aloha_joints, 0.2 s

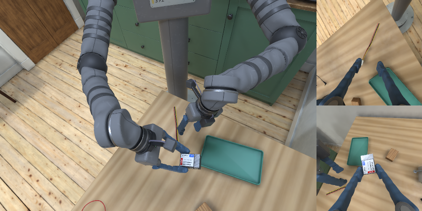R joints 62 13 -42 64 -139 101 -76, 683 -15 150, 10 59 -80, 98 -20 -3, 40. L joints 64 22 -65 86 111 -109 107, 554 20 93, -5 -29 -96, -25 93 -27, 50. Camera 840 -20 718, -53 -10 -84, 2 99 -13
[1.116, 0.379, -1.127, 1.508, 1.934, -1.900, 1.866, 0.41, 1.077, 0.232, -0.727, 1.109, -2.425, 1.764, -1.323, 0.32]

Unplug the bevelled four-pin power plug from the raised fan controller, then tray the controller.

[1.120, 0.546, -1.122, 1.712, 2.034, -1.931, 1.934, 0.41, 1.068, 0.137, -0.811, 1.121, -2.486, 1.697, -1.160, 0.24]
